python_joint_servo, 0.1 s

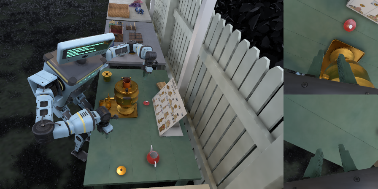R joints 122 47 -95 114 -91 86 -10, 469 -202 152, 0 0 -100, 97 -22 0, 34. L joints 120 75 -76 109 104 -104 -96, 430 393 251, -11 -12 -99, 73 -68 0, 30. Torso joints 351. Base. Camera 942 -732 1155, -31 68 -67, 87 49 9
right.servo_j([2.133, 0.812, -1.664, 1.990, -1.591, 1.497, -0.166])
right.gripper.move(0.034)
left.servo_j([2.103, 1.302, -1.331, 1.907, 1.808, -1.808, -1.672])
left.gripper.move(0.030)
torso.move(0.351)
base.move(0.000, 0.000, 0.000)

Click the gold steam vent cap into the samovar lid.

right.servo_j([2.134, 0.812, -1.663, 1.990, -1.590, 1.498, -0.166])
left.servo_j([2.080, 1.340, -1.393, 1.761, 1.782, -1.700, -1.502])
left.gripper.move(0.033)
